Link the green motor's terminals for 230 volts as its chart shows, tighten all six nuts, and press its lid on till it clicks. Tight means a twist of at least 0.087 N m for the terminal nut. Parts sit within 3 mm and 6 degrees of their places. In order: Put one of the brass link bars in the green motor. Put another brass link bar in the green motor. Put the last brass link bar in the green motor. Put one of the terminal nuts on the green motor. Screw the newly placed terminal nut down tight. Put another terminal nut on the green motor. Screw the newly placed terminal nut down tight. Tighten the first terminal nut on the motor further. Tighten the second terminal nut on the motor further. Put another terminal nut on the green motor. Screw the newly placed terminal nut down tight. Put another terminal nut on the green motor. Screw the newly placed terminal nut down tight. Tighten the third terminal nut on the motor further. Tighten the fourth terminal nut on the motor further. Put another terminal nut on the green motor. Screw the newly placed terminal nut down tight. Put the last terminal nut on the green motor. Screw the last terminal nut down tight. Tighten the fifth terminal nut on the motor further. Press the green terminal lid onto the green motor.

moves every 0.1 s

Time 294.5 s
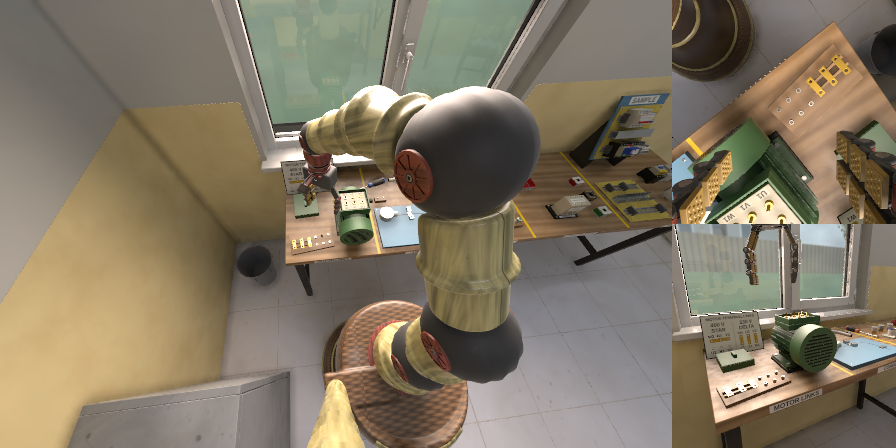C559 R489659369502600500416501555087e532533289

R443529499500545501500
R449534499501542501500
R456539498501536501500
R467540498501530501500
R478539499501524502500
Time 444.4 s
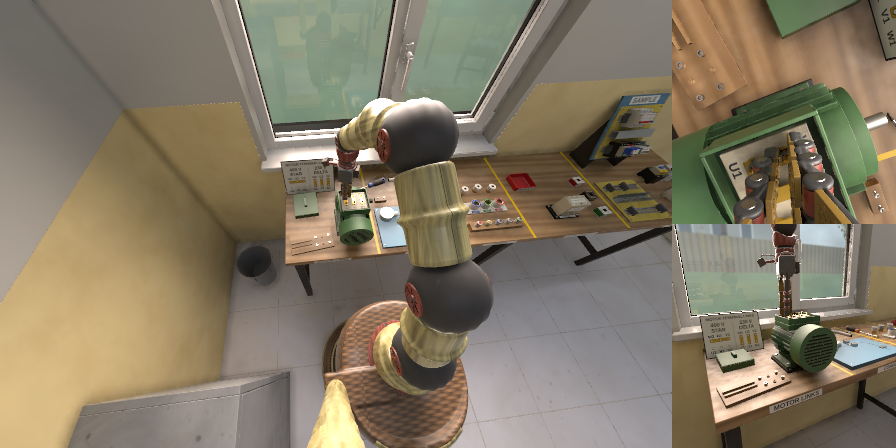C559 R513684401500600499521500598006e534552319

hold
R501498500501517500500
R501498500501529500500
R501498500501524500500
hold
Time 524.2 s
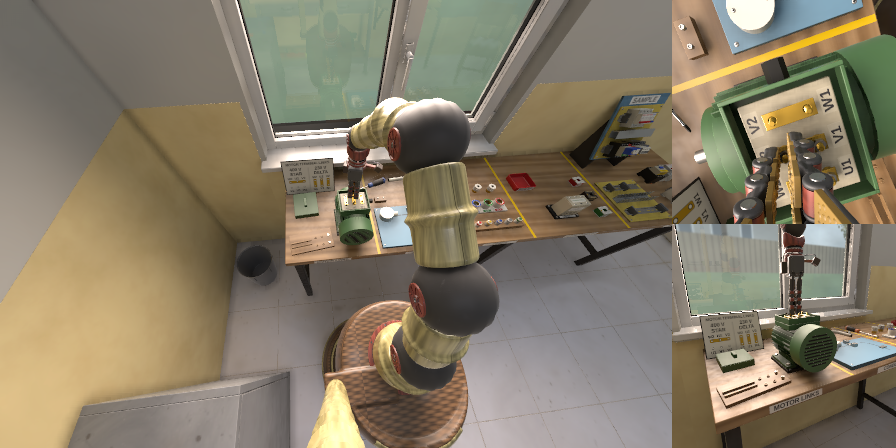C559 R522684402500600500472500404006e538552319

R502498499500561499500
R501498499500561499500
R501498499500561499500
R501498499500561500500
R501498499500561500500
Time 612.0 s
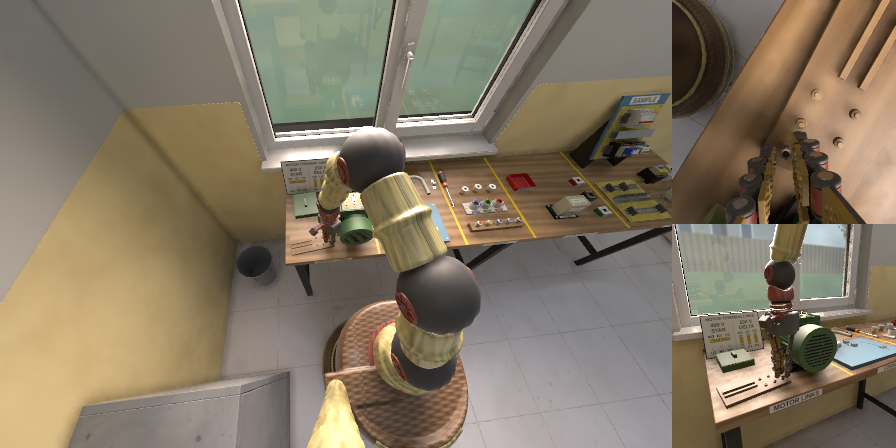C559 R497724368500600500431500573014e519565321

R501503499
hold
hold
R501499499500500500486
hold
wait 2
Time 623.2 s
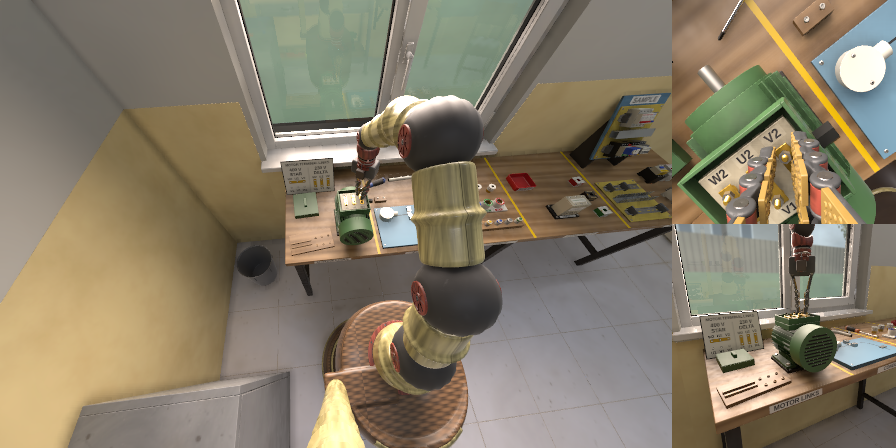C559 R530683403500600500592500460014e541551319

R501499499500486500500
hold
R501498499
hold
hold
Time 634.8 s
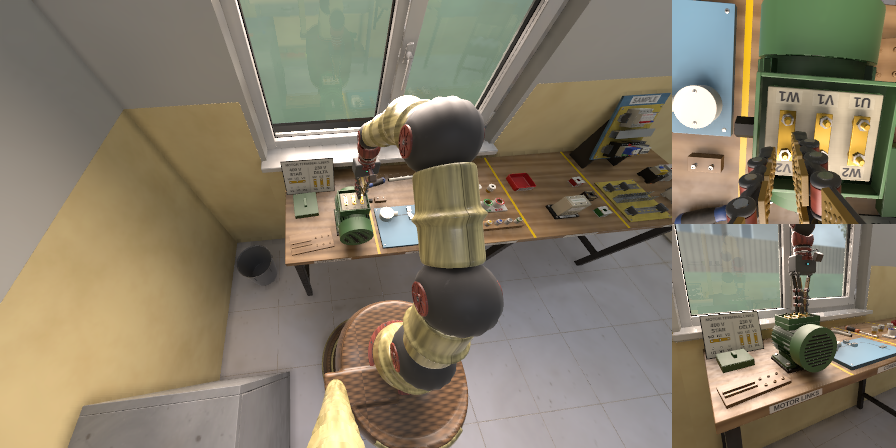C559 R530682403500600500406500466014e541551318

R501498500500439500500
R500498499500439500500
R501498499500439501500
R501499499500439501500
R501500499500439501500
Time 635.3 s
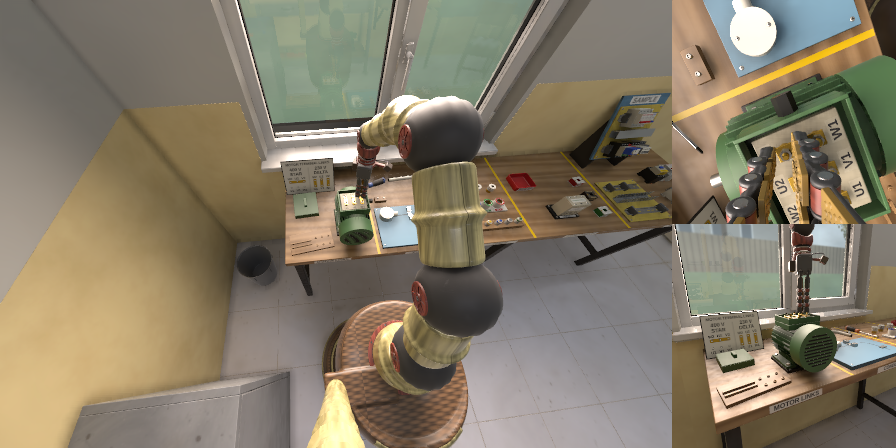C559 R530682403500600500487500401014e541552319

R500501499501439501500
R500501499501439501500
R500500498500439500500
R501500498500439500500
R501499499500444501486
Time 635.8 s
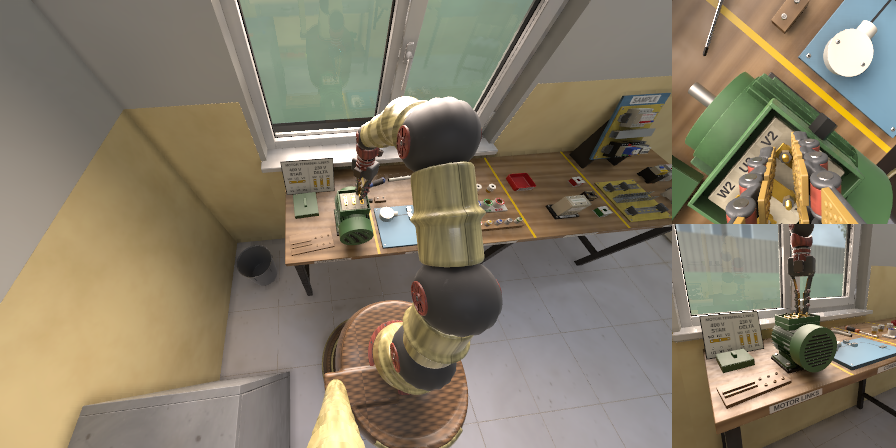C559 R530683403500600500582499443014e541552319

R501499499500464501500
R501499499501485500500
hold
hold
hold
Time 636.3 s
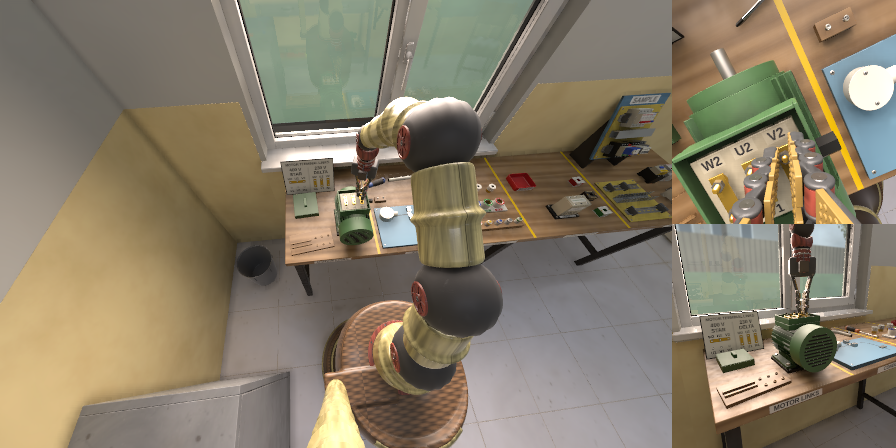C559 R530684403500600500596500472008e541552319

hold
hold
hold
hold
hold
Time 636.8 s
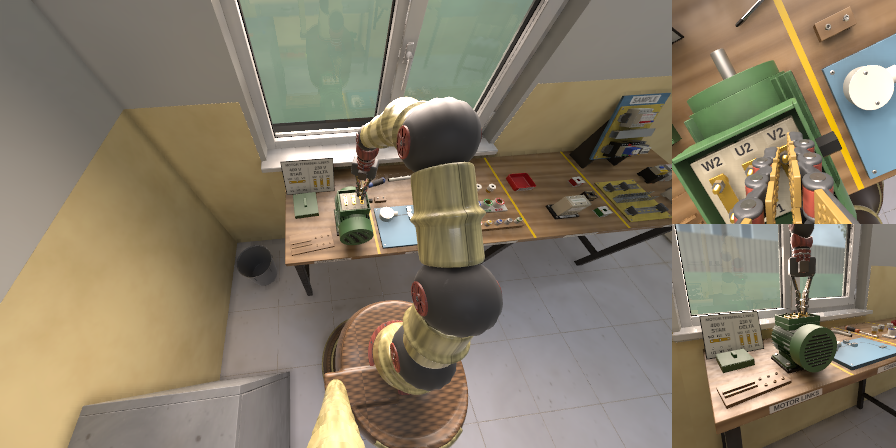C559 R530684403500600500596500472006e541552319

R501498499500524500500
R501498500500549500500
R502498500500560500500
R502498500500561500500
R502498500500561500500
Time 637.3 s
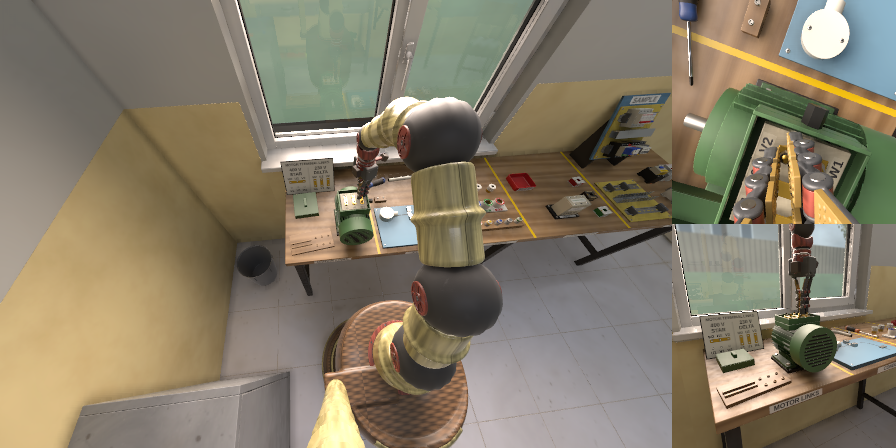C559 R530684403500600500540500408006e541552319

R501498499500561500500
R501498499500561500500
R501498499500561499500
R501498499500561499500
R501498499500561500500
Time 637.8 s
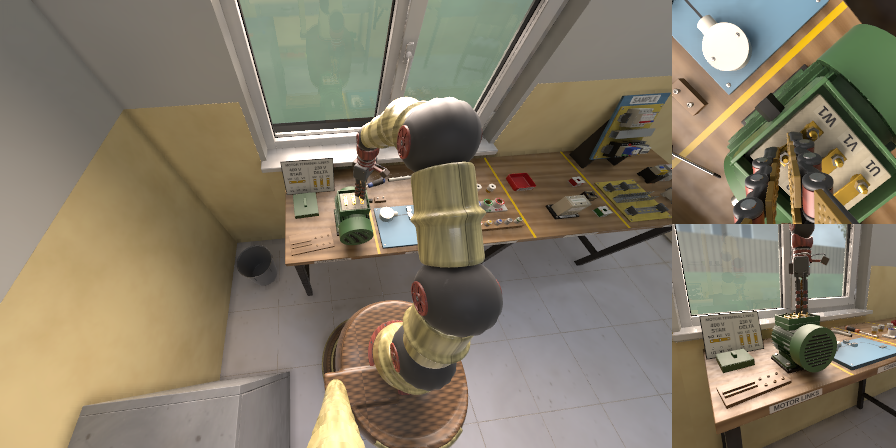C559 R530684403500600500446500416006e541552319

R501498499500561500500
R501498499500560500500
R501498499500560500500
R501498499500561500500
R501498499500561500500
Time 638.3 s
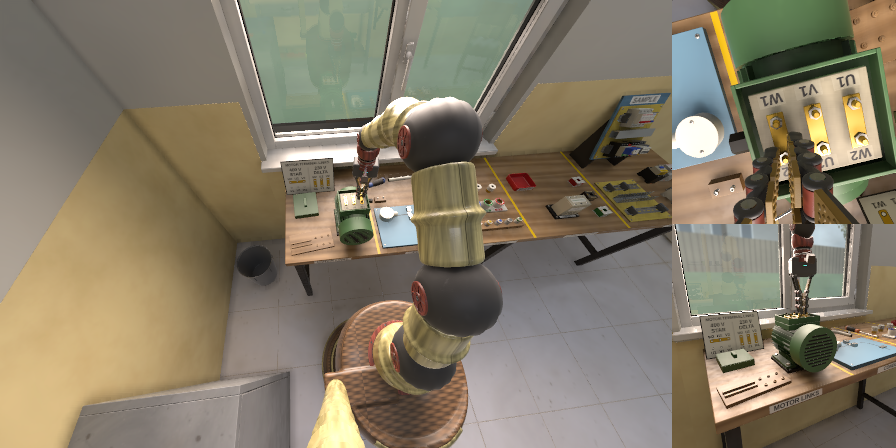C559 R530684403500600500402500520006e541552319

R501498499500561500500
R501498499500561500500
R501498499501561499500
R501498499501561499500
R501498499500561500500
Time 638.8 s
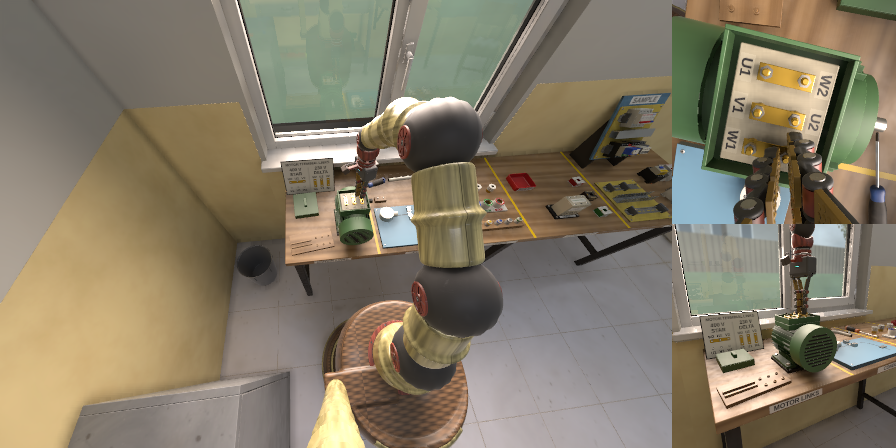C559 R530684402500600500472500596006e541552319

R501498500500561500500
R501498500500561499500
R501497500500561499500
R501496500501557499510
R501496500501537499508
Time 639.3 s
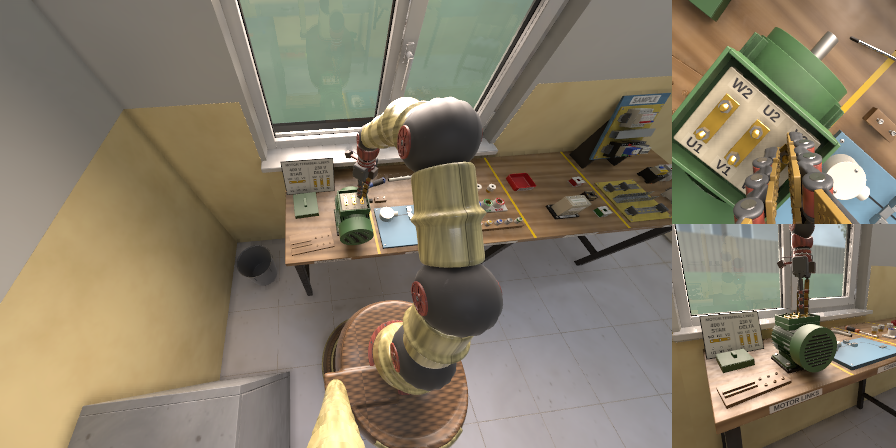C559 R530684402500600500569500572006e541552319

hold
R501496499500502500500
hold
hold
R501499499500495500500
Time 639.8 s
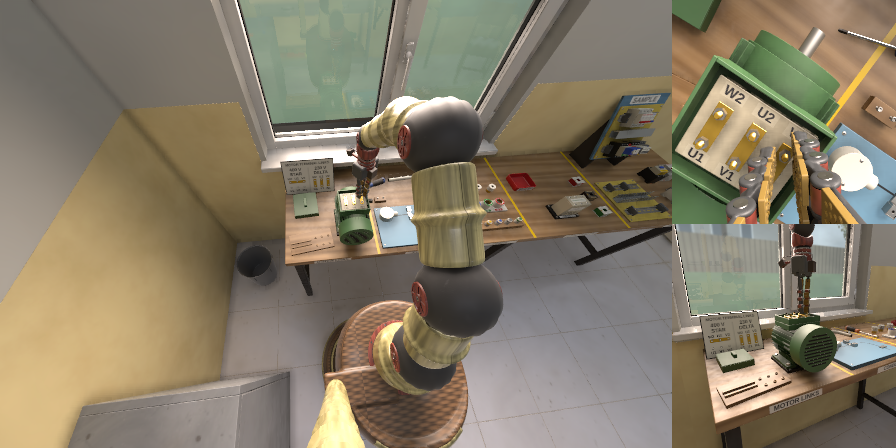C559 R530683402500600500572500569014e541552319

R501498499500475500500
R502496499500454500500
R502495498500442501500
R502496498500440501500
R502498499500439501500
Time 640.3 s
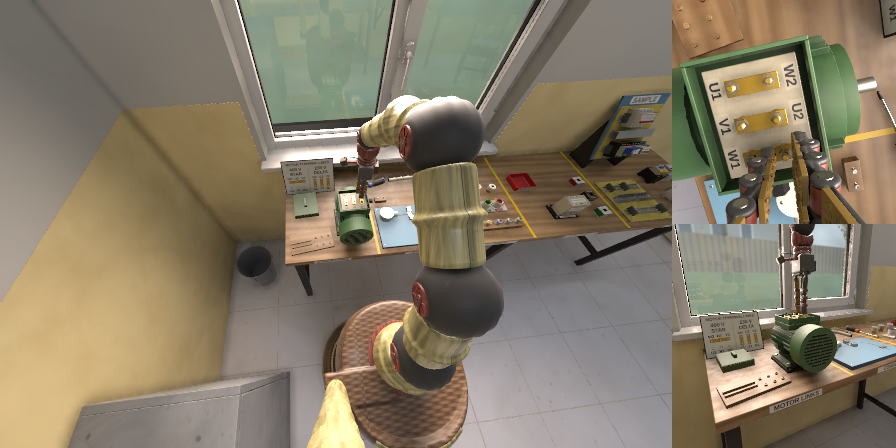C559 R530682402500600500494500600014e541551318

R502499500500439501500
R502499500500439501500
R501498499501439500500
R501498499501439500500
R501498499500439501500
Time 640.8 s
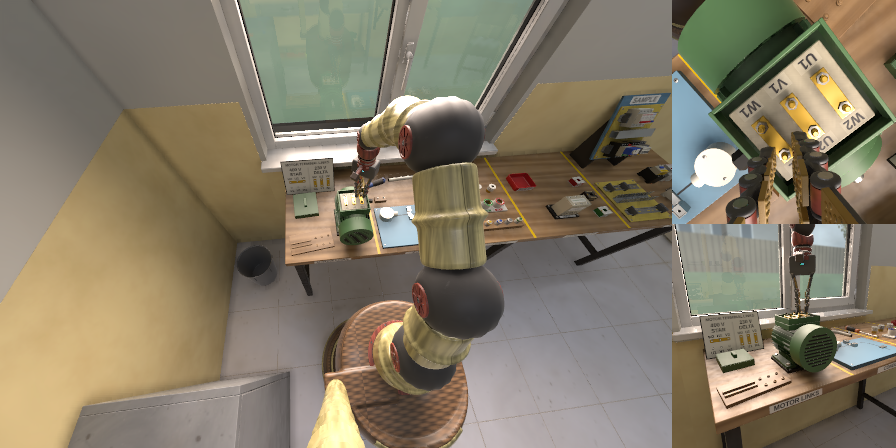C559 R530682403500600500413500550014e541551318

R501498500500439501500
R501499500500439500500
R501499500500439500500
R501498499500439500500
R501498499500440501500
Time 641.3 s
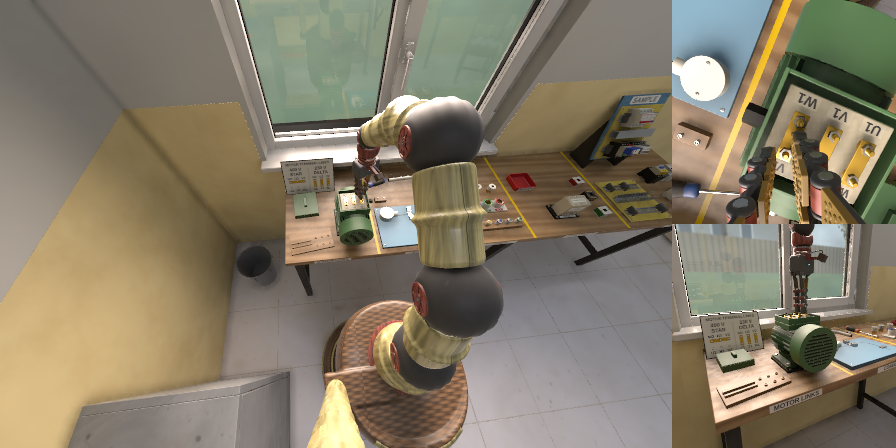C559 R530682403500600500422500437014e541552318

R501498499500440501500
R501499500500439501500
R500498500500439500500
R500500499500439500500
R500500498501439501500
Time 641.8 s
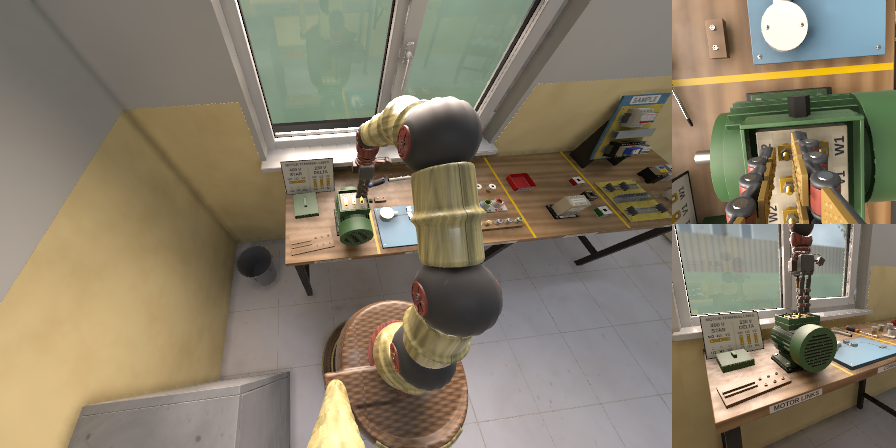C559 R530683403500600500519499402014e541552319

R501501498500439501500
R501500498500439501500
R501500499500439501500
R501500499501443501486
R501499498501464500500
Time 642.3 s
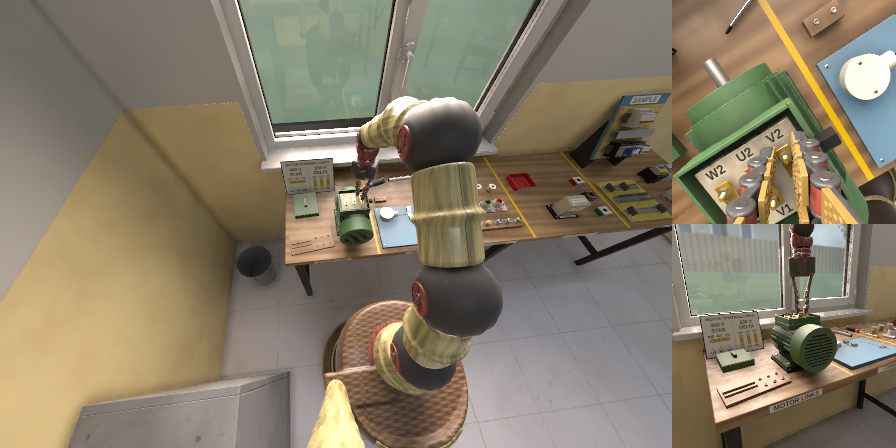C559 R530684403500600500594500467014e541552319

R501499498500486500500
hold
hold
hold
hold
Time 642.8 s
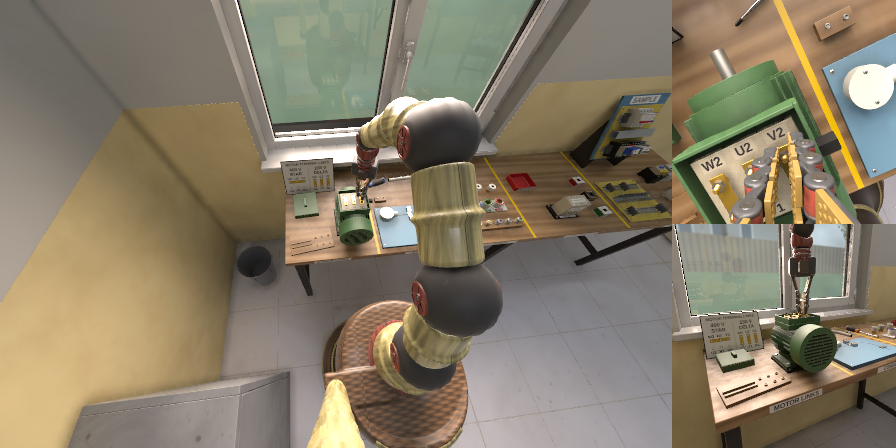C559 R530684403500600500596500472007e541552319

hold
hold
hold
hold
hold
R501498499500524500500
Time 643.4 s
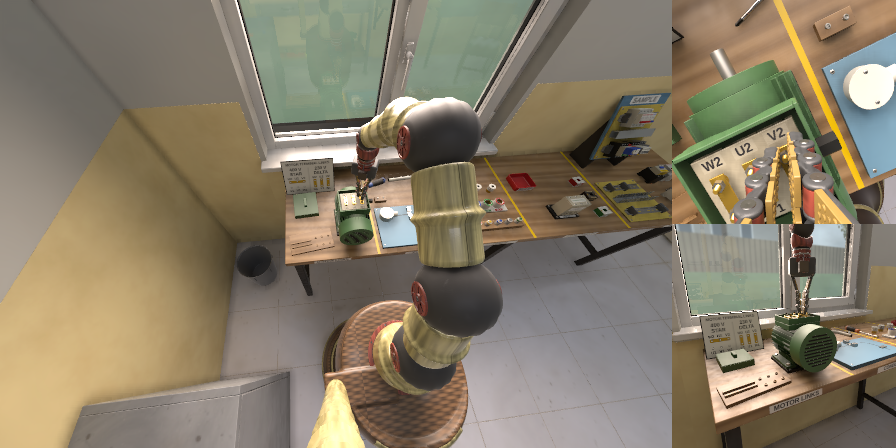C559 R530684403500600500596500472006e541552319

R501498500500548500500
R501498500500560499500
R502498500500561499500
R502498500500561499500
R502498499500561500500
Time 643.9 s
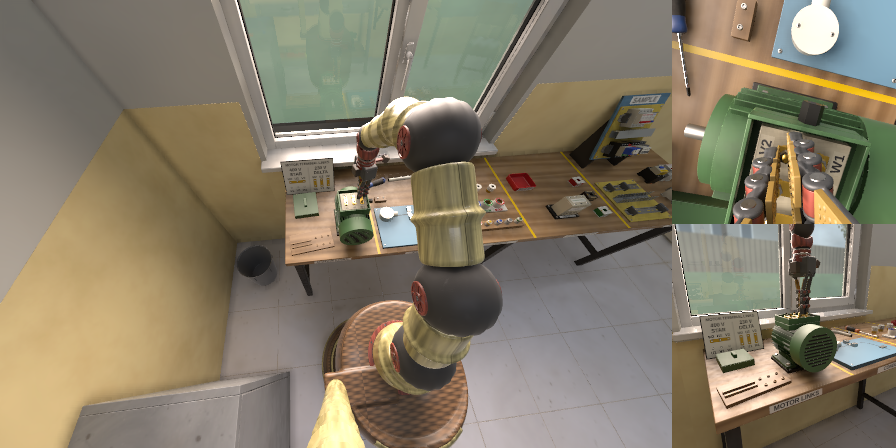C559 R530684403500600500530500404006e541552319

R502498499500560500500
R502498499500560499500
R501498499500561499500
R501498499500561500500
R501498499500561500500
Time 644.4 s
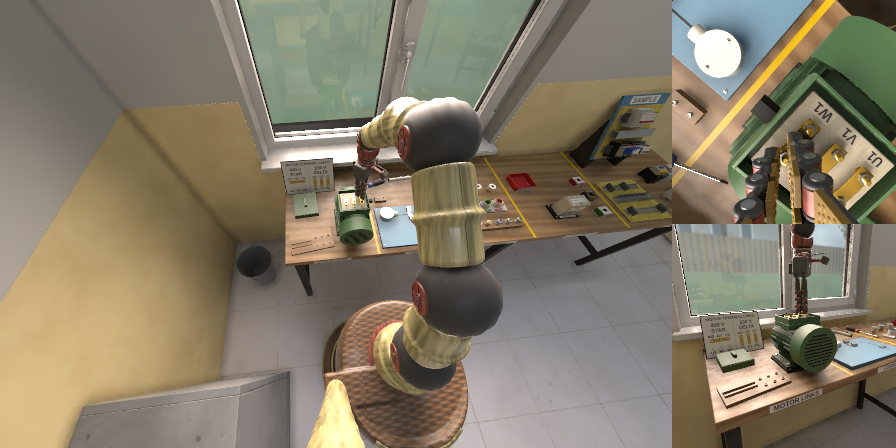C559 R530684403500600500429500429006e541552319

R501498499500561500500
R501498499500561500500
R501498499500561499500
R501498499500561499500
R501498499500561500500
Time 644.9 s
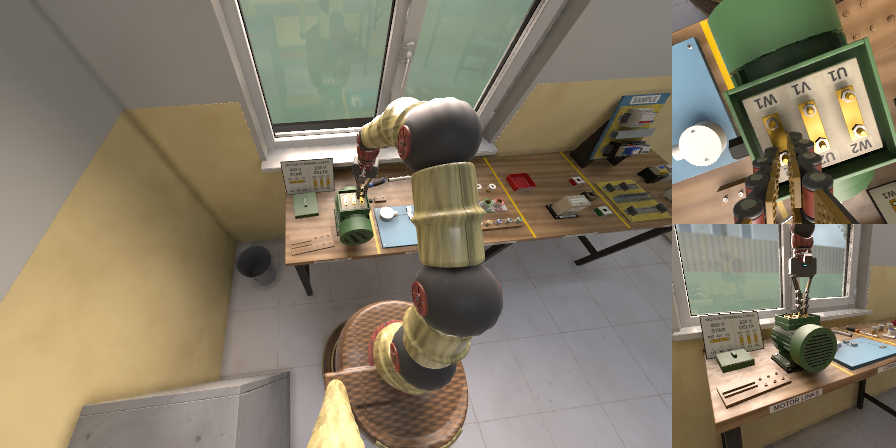C559 R530684403500600500405500530006e541552319

R501498499500561500500
R501498499500561500500
R501498499500561499500
R501498499501561499500
R501498499501561499500
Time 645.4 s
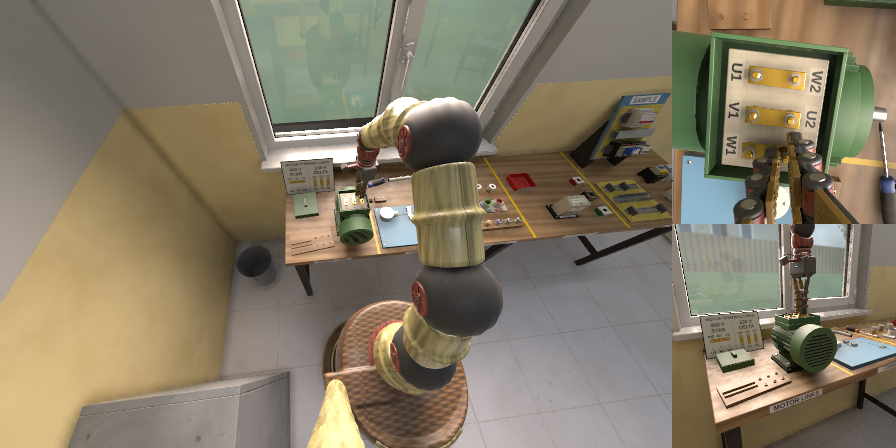C559 R530684402500600499472501596006e541552319

R501498500500561499500
R501497500500560500500
R501497500501556499510
R501497500501537499508
hold
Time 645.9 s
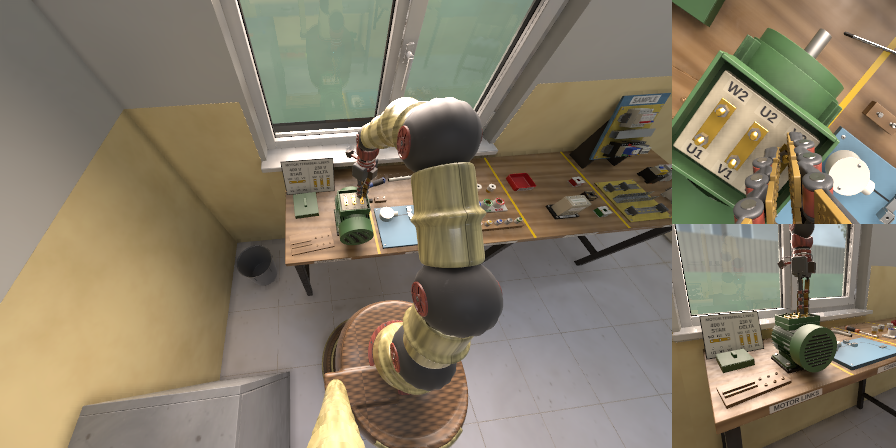C559 R530684402500600500571500571006e541552319

hold
R501497499500500500500
R501498498
R501498498500496500500
R501497499500475500500
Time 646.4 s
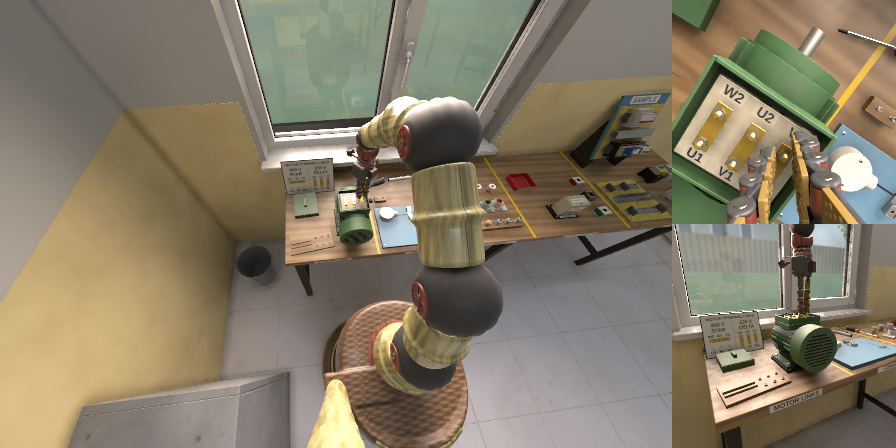C559 R530683402500600500571500570014e541552319

R501496499500453501500
R502496499500442501500
R502497499500440501500
R502497499500439500500
R502498499500439500500
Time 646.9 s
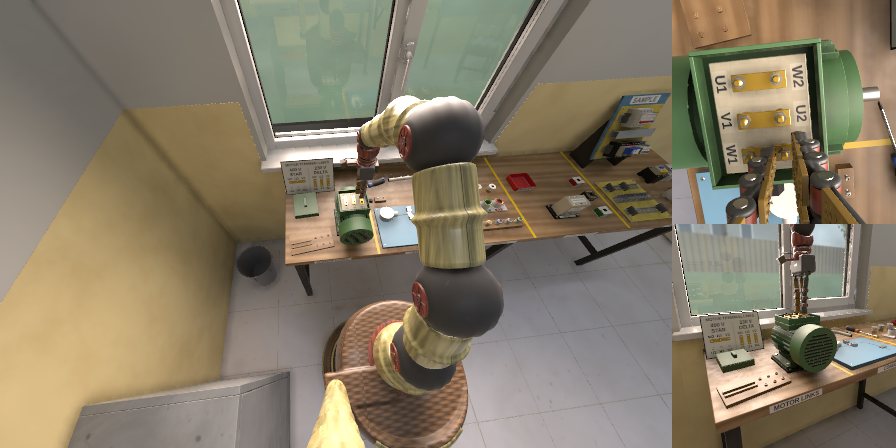C559 R530682403500600500483500599014e541551318

R501498499500439501500
R501499499500439501500
R502498500500439501500
R502498500500439501500
R501498500500439501500
